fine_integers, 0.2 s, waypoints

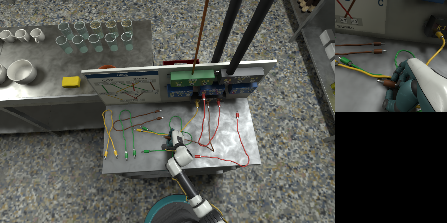R 535 -261 845, 36 31 -88, 67 -74 2, 12, tips 17 27 106, 18 64 107, 6 44 74, -11 40 66, -21 39 59. Base. Camera 300 -110 2003, 30 -19 -93, -55 -83 -1
53479,-26114,84540,-27006,-10547,-6921,1209,1700,2697,10636,1761,6434,10732,610,4378,7431,-1061,4011,6593,-2095,3905,5943,0,0,0

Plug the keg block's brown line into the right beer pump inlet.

53298,-26057,84603,-26802,-10669,-6720,1094,1703,2687,10638,1727,6162,10765,606,4385,7448,-961,4011,6593,-2121,3890,5915,0,-1,0
